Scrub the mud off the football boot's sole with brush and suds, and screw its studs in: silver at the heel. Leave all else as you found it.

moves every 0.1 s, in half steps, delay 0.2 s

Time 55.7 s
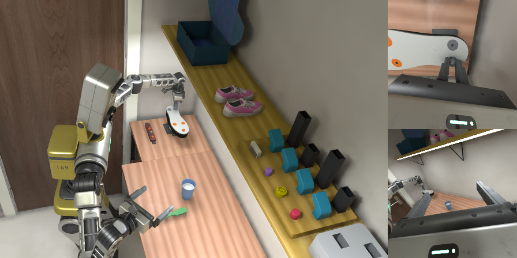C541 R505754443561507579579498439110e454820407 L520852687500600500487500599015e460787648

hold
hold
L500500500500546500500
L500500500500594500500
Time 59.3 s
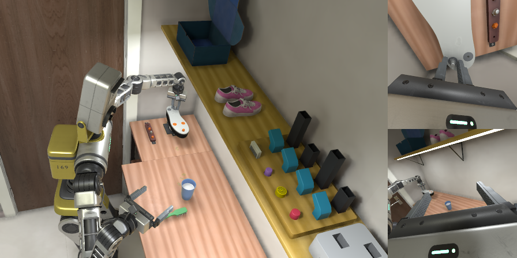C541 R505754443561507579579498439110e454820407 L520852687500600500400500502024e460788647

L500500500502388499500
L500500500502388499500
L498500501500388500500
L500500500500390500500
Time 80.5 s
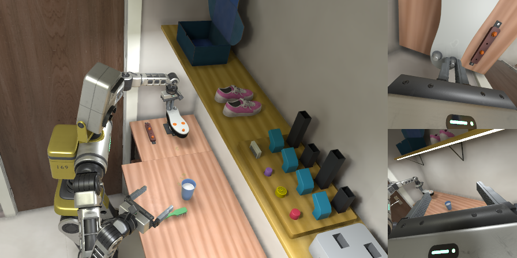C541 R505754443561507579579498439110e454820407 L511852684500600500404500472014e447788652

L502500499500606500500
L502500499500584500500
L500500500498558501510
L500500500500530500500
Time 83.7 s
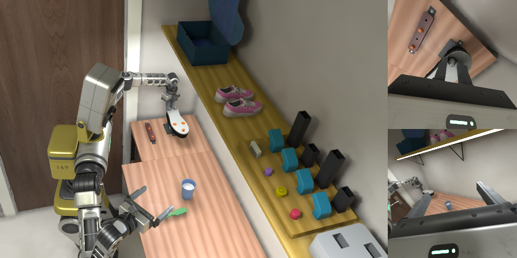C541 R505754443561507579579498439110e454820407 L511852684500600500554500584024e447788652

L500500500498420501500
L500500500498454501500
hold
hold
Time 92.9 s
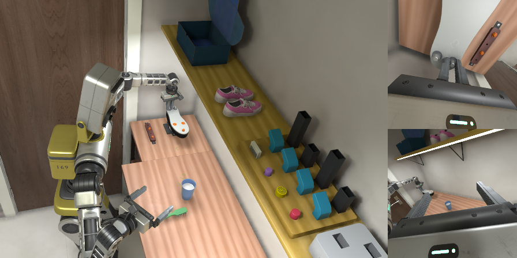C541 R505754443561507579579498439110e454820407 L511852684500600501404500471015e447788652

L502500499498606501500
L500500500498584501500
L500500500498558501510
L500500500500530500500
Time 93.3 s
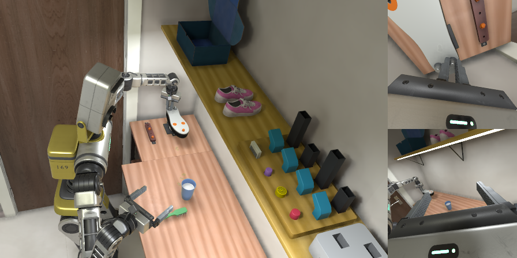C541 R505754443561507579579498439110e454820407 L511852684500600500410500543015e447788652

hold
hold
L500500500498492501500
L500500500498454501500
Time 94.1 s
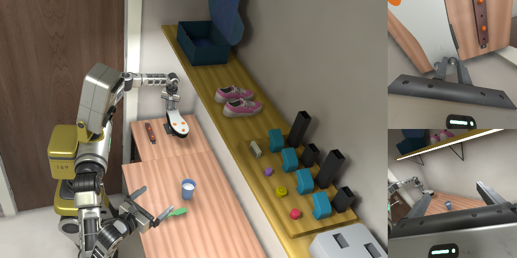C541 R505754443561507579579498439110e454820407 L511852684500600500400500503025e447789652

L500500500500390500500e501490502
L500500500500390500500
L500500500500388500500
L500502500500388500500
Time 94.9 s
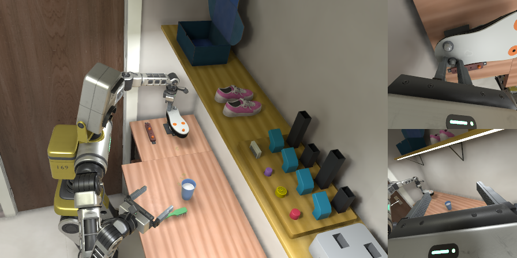C541 R505754443561507579579498439110e454820407 L511852684500600500507500400025e447788652

L500500500500390500500
L500500500500390500500
L500500500501388502500
L500500500501388502500
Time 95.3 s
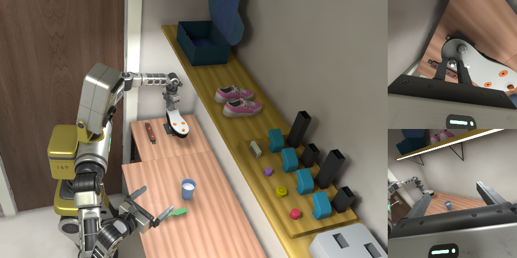C541 R505754443561507579579498439110e454820407 L511852684500600500579500438025e447788652

L500500500500390500500
L500500500500390500500
L500500500500394500500
L500500500500428500500
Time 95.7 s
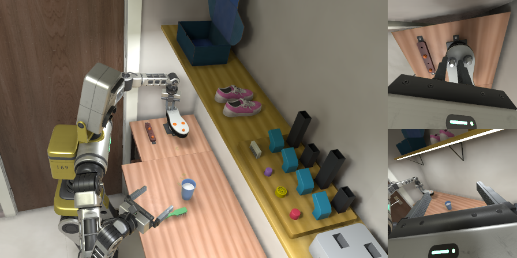C541 R505754443561507579579498439110e454820407 L511852684500600500598500517025e447788652

L500500500500464500500
L500500500500486500500
hold
hold
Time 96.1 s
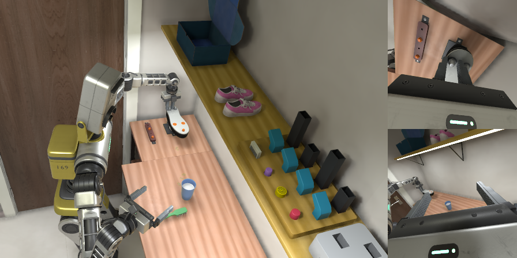C541 R505754443561507579579498439110e454820407 L511852684500600500586500551025e447789652

L500500500500500500476
hold
L500500500
hold
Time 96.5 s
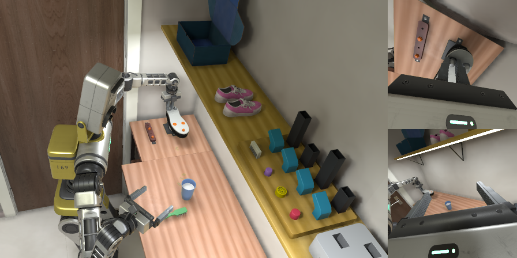C541 R505754443561507579579498439110e454820407 L511852684500600500586500551015e447789652

L500500500500508500500
L500500500500546500500
L500500500500586500500
L500500500500602500500
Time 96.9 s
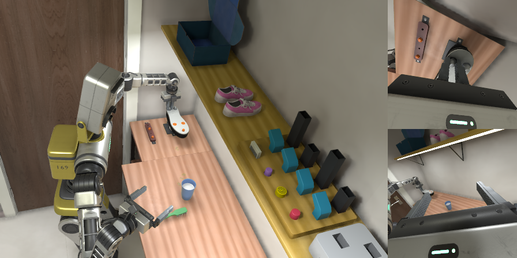C541 R505754443561507579579498439110e454820407 L511852684500600500592500538014e447789652

L500500500500606500500
L500500500500608500500e501490502
L500500500499606498500
L500500500499606498500
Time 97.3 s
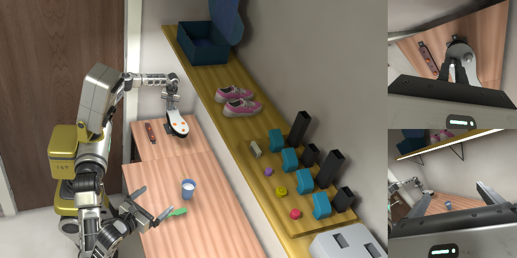C541 R505754443561507579579498439110e454820407 L511852684500600500592501461014e447788652

L500500500500608500500
L500500500500608500500
L500500500500606500500
L500500500500606500500
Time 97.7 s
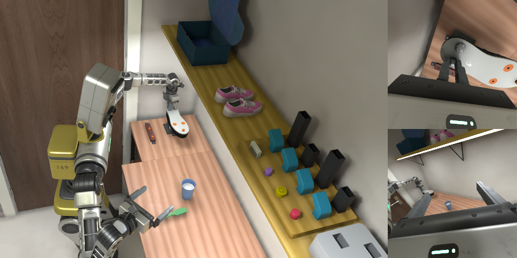C541 R505754443561507579579498439110e454820407 L511852684500600500536500407014e447788652

L500500500498608501500
L500500500498608501500
L500500500500606500500
L500500500500606500500
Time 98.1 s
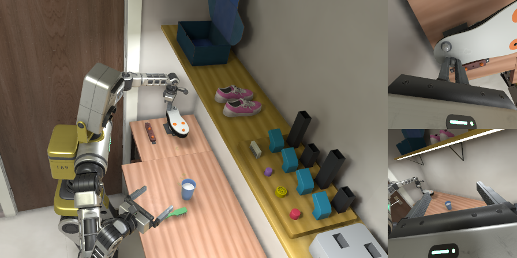C541 R505754443561507579579498439110e454820407 L511852684500600500457500410014e447788652

L500500500498606501500
L500500500498608501500
L500500500500608500500
L500500500500606500500
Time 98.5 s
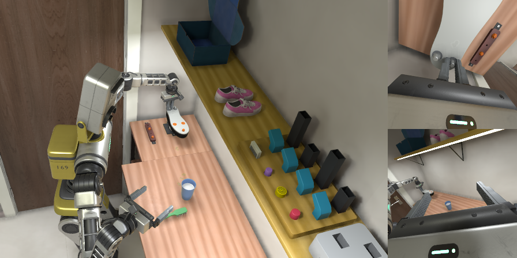C541 R505754443561507579579498439110e454820407 L511852684500600500405500468014e447788652

L500500500498606501500
L500500500498608501500
L500500500501600502500
L500500500501562502500
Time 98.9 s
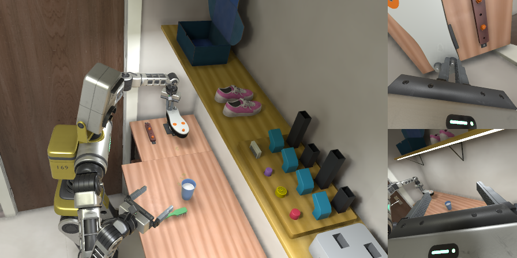C541 R505754443561507579579498439110e454820407 L511852684500600500411500547014e447789652

hold
L500500500500510500500
hold
hold
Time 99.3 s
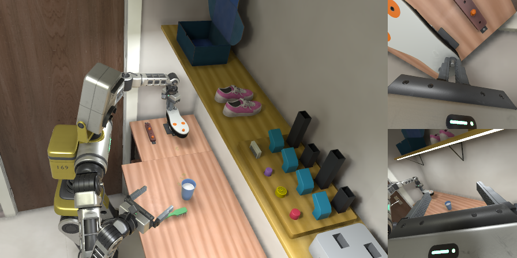C541 R505754443561507579579498439110e454820407 L511852684500600500426500567015e447789652

L500500500500506500511
hold
hold
hold
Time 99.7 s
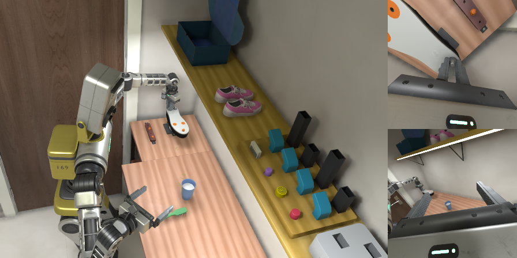C541 R505754443561507579579498439110e454820407 L511852684500600500427500568025e447789652

L500498500
L500482500
L496466498500494500500
L475462486500468500500
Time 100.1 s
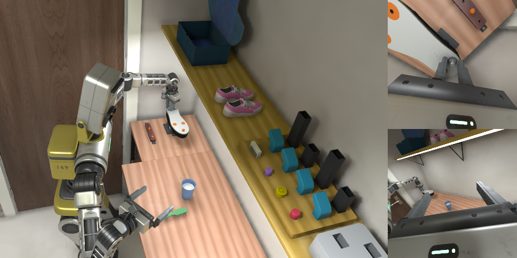C541 R505754443561507579579498439110e454820407 L511851684500600500428500569025e447788652

L451468472500440500500
L430484460500418500500
L422502456500406500500
L433534460500402500500
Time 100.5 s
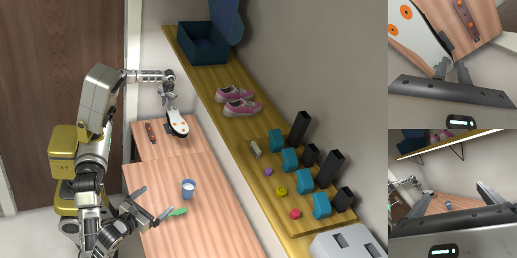C541 R505754443561507579579498439110e454820407 L502844678500600501406500535025e434784654

L448562467497400500500
L458580474497400500500
L463586480500404500500
L470586483500418500500
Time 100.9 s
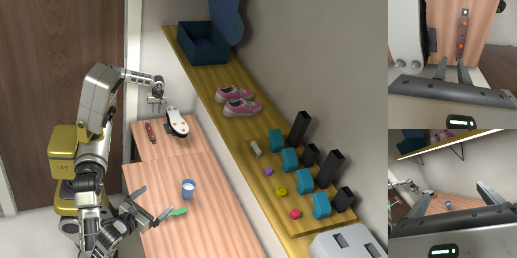C541 R505754443561507579579498439110e454820407 L489856671500600500407500463025e422780654

L478578487499438498500
L488562494499464498500
L496542498
L500520500
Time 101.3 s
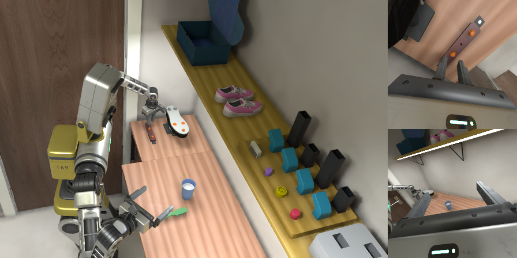C541 R505754443561507579579498439110e454820407 L484873668500600500434500424025e423781654

L500506500
hold
hold
L500510500
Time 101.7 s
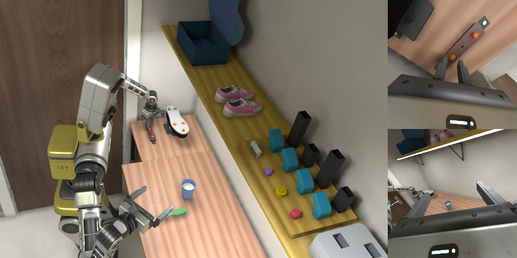C541 R505754443561507579579498439110e454820407 L484876668500600500435500424025e425782654

L500522500
L500530500
L500530500
L500522500
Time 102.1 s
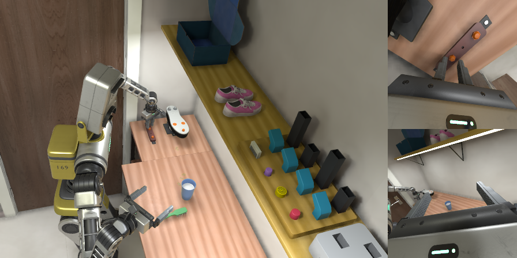C541 R505754443561507579579498439110e454820407 L484880668500600500435500424025e426784655

L500514500
hold
hold
L500500500501500502475
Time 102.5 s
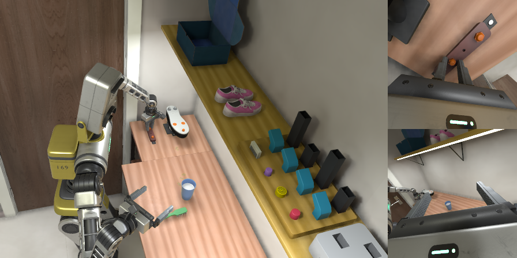C541 R505754443561507579579498439110e454820407 L484883668500600500435500424025e428785654

hold
hold
hold
hold
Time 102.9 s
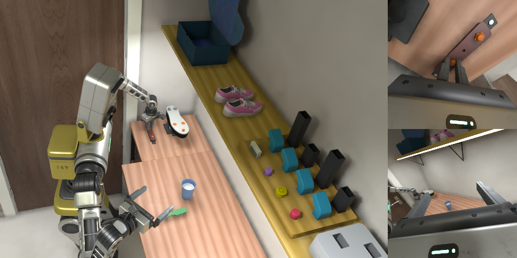C541 R505754443561507579579498439110e454820407 L484883668500600500435500424014e428785654

hold
L500488500
L500474500500498500500
L503456498500492500500
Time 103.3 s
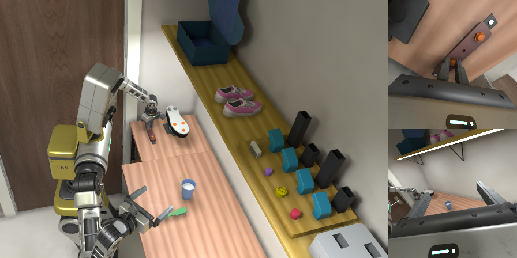C541 R505754443561507579579498439110e454820407 L484882668500600500435500424014e428785655

L509444496499480498500
L518442491500450500500
L529446486500422500500
L534448482500408500500
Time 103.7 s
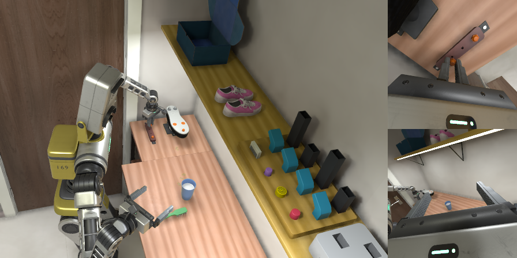C541 R505754443561507579579498439110e454820407 L486871667500600500451500413014e424782654

L533448480500404500500
L534448482500402500500
L534448482500402500500
L536448481500404500500
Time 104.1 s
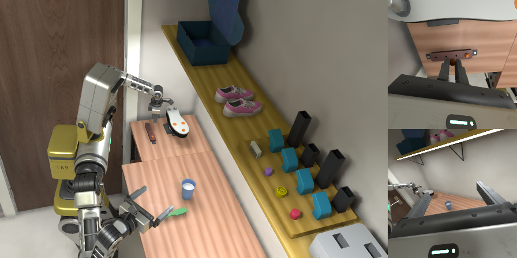C541 R505754443561507579579498439110e454820407 L493860663500600500520500402014e426782654

L536450481500404500500
L537454482500402500500
L540460483500402500500
L550474483500402500500
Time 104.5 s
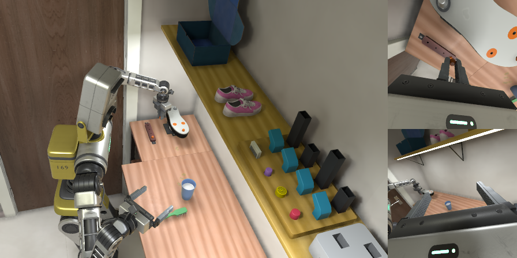C541 R505754443561507579579498438110e454820407 L501849659500600500580500440014e430783655

L555488484500404500500e555514497
L561496485500404500500
L563498488502402499500
L562502493500402500500
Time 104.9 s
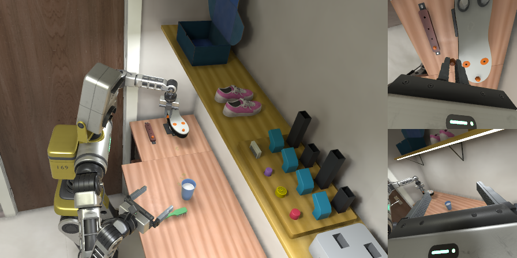C541 R505754443561507579579498438110e454820407 L513845656500600500600500509014e441787653

L564500499500404500500
L561500502502410499500
L555502504502418499500
L541504504500438500500
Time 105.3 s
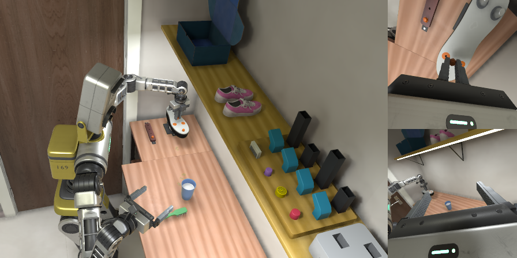C541 R505754443561507579579498438110e454820407 L527845655500600500569500572014e455790649

L524506505500462500500
L510506503502482499500
L503502500
hold
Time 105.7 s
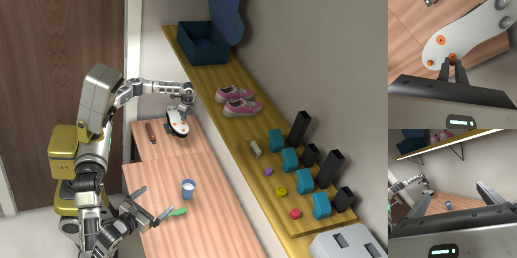C541 R505754443561507579579498439110e454820407 L533846656500600500542500591014e462792646

hold
L500514500
L500526500
L500526500
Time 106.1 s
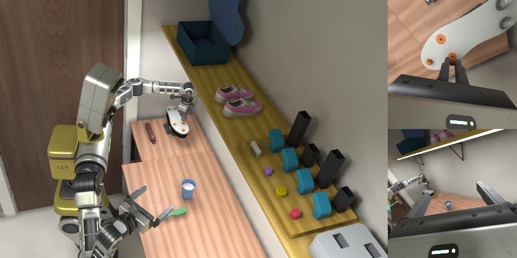C541 R505754443561507579579498439110e454820407 L533847656500600500542500591014e462792646

L500518500
L500514500
L500512500
hold
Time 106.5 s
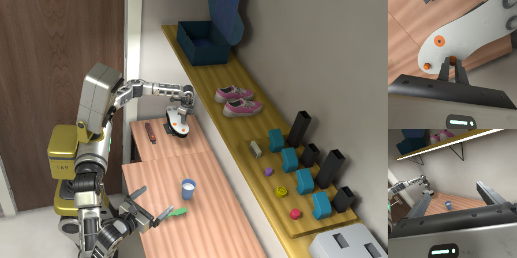C541 R505754443561507579579498439110e454820407 L533851656500600500542500591014e462794646

L500502500
hold
hold
L500502500500546500500
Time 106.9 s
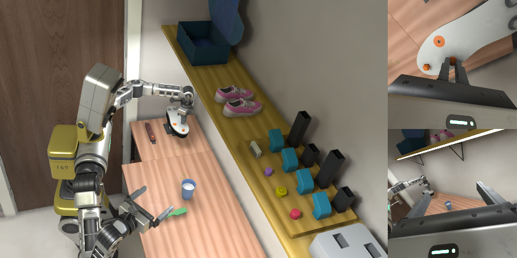C541 R505754443561507579579498439110e454820407 L533852656500600500542500591014e462794646

L500502500500592500500
L500502500500610500500
L500502500500612500500
L500502500500612500500
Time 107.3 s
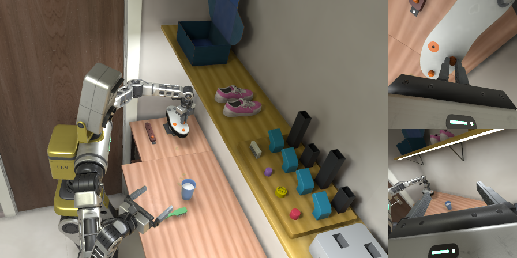C541 R505754443561507579579498439110e454820407 L533852655500600500583500556014e462794646

L500502500500612500500
L500502500500614500500
L500502500500614500500
L501502502500612500500
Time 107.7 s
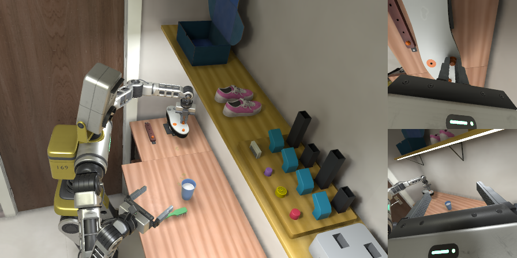C541 R505754443561507579579498439110e454820407 L533852655500600500597500476014e462793646

L501502502500610500500e503494500
L501502502500610500500
L503500500500612500500
L503500500500612500500
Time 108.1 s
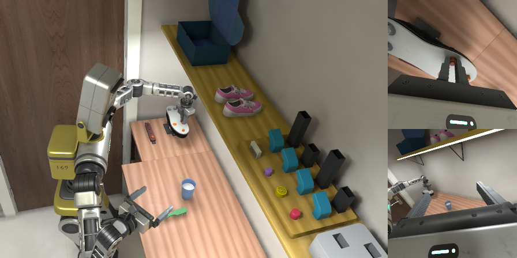C541 R505754442561507579579498439110e454820407 L533852655500600500547500412014e462793646

L502500499500610500500
L502500499500610500500
L502500499500612500500
L502500499500612500500
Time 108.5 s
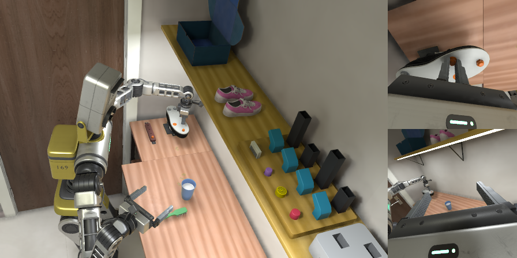C541 R505754443561507579579498439110e454820407 L533852656500600500466500406014e462792646

L502500499500612500500
L502500499500612500500
L502500499500610500500
L502500499500610500500
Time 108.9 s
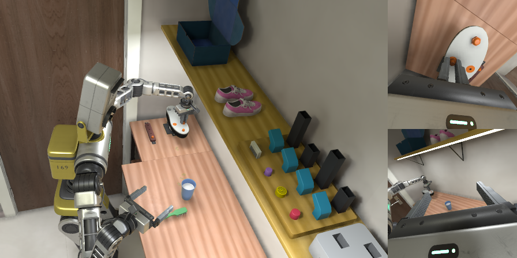C541 R505754443561507579579498439110e454820407 L533852656500600500407500463014e462792646

L502500499500612500500
L502500499500612500500
L502500499500606500500e503492500
L502500499500584500500
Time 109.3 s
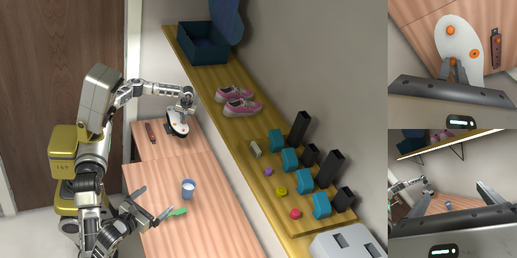C541 R505754443561507579579498439110e454820407 L533852656500600500410500544014e462792646

L500500500500556500510
L500500500500530500500
hold
L500500500
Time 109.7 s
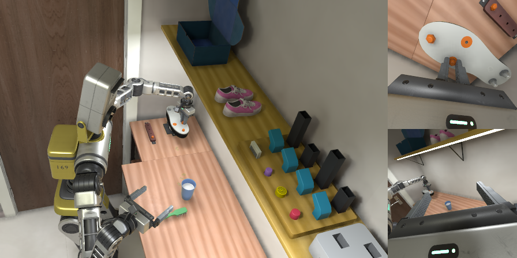C541 R505754443561507579579498438110e454820407 L533852655500600500439500580024e462791646

L500500500500490500500
L500500500500452500500
L498500501500412500500
L500500500500394500500
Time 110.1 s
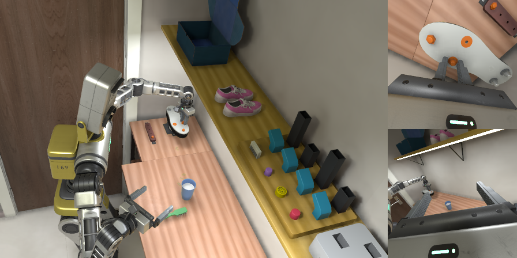C541 R505754443561507579579498439110e454820407 L533852655500600500428500570024e462791646

L500500500500390500500
L500500500500388500500
L500500500500388500500
L500500500500390500500
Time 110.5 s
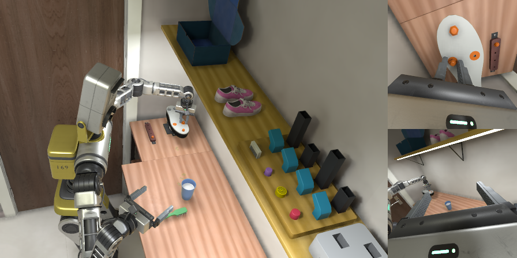C541 R505754443561507579579498439110e454820407 L533852656500600500400500495024e462792646

L500500500500390500500
L500500500500388500500
L500500500500388500500
L500500500500390500500
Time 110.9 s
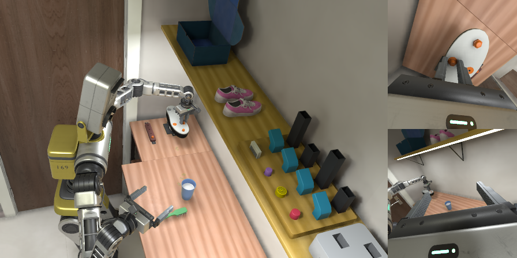C541 R505754443561507579579498439110e454820407 L533852656500600500437500423024e462792646

L500500500500390500500
L500500500500388500500e498494501
L500500500500388500500
L500500500500390500500
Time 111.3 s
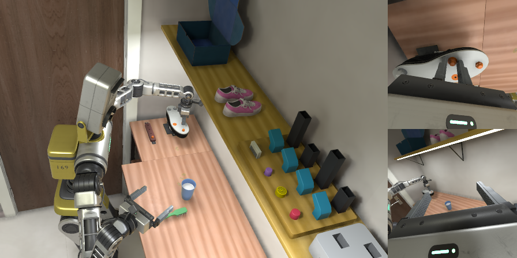C541 R505754443561507579579498439110e454820407 L533852656500600500515500401024e462792646

L499502498500390500500
L500500500501388502500
L500498500501388502500
L500500500500390500500
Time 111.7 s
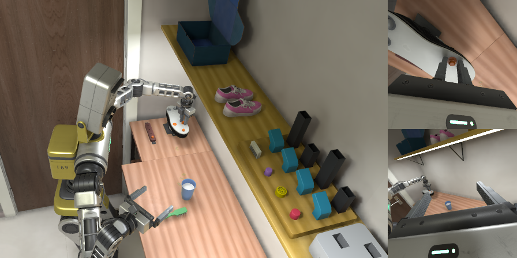C541 R505754443561507579579498439110e454820407 L533852656500600500584500445024e462793646

L500500500500390500500
L500500500500388500500
L500500500500388500500
L500500500500390500500
